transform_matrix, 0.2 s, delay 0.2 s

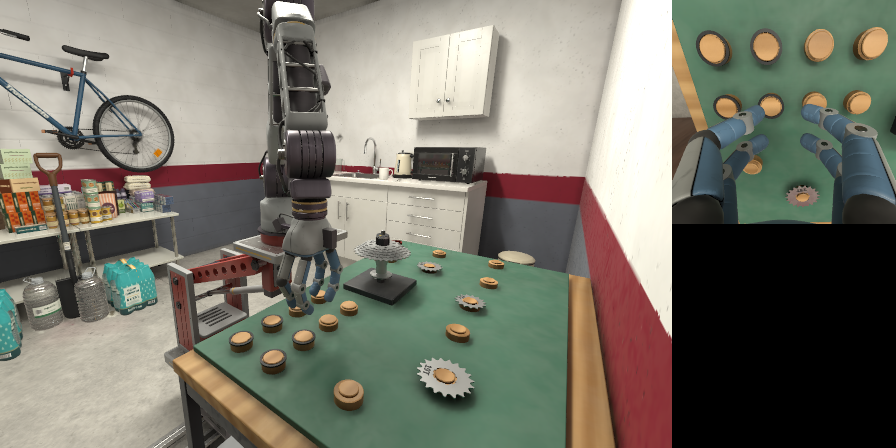R 660 -288 99, 0 1 -100, 0 100 1, 38, tips 18 -28 147, 18 26 146, -18 26 147, -18 -26 147. Camera 994 -657 359, -59 77 -24, 80 61 1
matrix: -1.000 0.003 0.004 0.660 0.003 1.000 0.005 -0.288 -0.004 0.005 -1.000 0.099; gripper: 0.038; thumb: 0.018 -0.028 0.147; index: 0.018 0.026 0.146; middle: -0.018 0.026 0.147; ring: -0.018 -0.026 0.147

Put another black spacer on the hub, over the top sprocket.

matrix: -1.000 0.004 0.006 0.659 0.004 1.000 -0.002 -0.310 -0.006 -0.002 -1.000 0.070; gripper: 0.039; index: 0.018 0.027 0.147; middle: -0.018 0.027 0.147; ring: -0.018 -0.027 0.147
